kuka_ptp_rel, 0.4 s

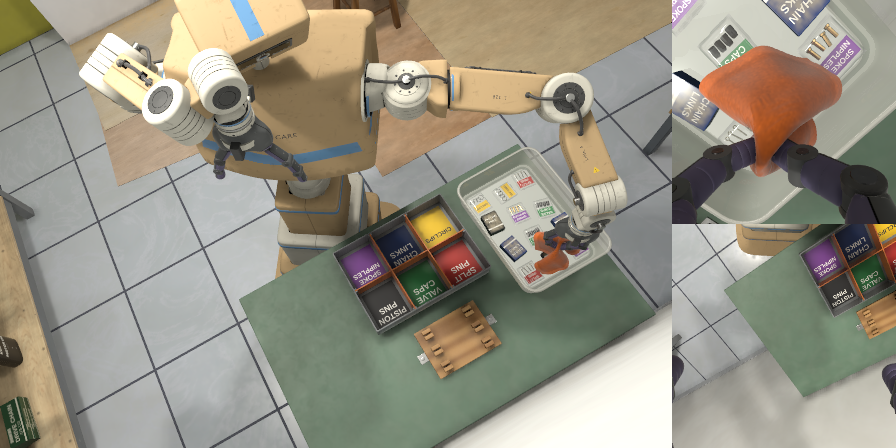R joints 154 -18 -124 51 69 108 -146, 254 45 618, 10 0 -100, 0 100 0, 126, tips 0 -74 146, 0 74 147. L joints 76 94 -108 76 -59 9 -27, 179 670 122, 0 -1 -100, 20 98 -1, 1, tips 0 -2 143, 0 -20 144. Torso joints 644. Base. Camera 658 331 1440, -36 -16 -92, -10 99 -13

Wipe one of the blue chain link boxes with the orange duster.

R: PTP_REL {A1 0.11, A2 0.01, A3 0.04, A4 0.10, A5 0.03, A6 -0.05, A7 0.09}
L: PTP_REL {A1 -9.95, A2 -8.00, A3 -7.29, A4 -7.11, A5 16.70, A6 5.70, A7 5.66}
L: GRIP(0.0)
